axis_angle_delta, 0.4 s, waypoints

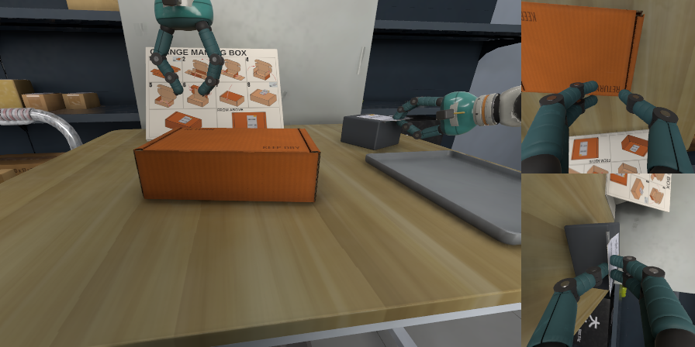R 750 -427 77, 85 46 -25, 22 12 97, 0, tips 0 -5 144, 12 10 146, -12 9 146. L 637 65 163, 0 1 -100, 14 99 1, 29, tips 0 24 145, 12 -22 147, -12 -23 146. Base. Head -6 22. Camera 182 -10 176, 92 -10 -37, -10 -99 0

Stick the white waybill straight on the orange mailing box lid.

right position: 0.1 0.0 4.6; rotation: -0.68 0.73 0.07 0.1; thumb: 0.0 0.9 -0.5; index: 0.0 -0.9 -0.4; middle: 0.0 -0.9 -0.4
left position: 0.0 0.0 0.0; gripper: 3.0; thumb: 0.0 0.0 0.0; index: 0.0 0.0 0.0; middle: 0.0 -0.1 0.0
base: 0.0 0.0 0.0
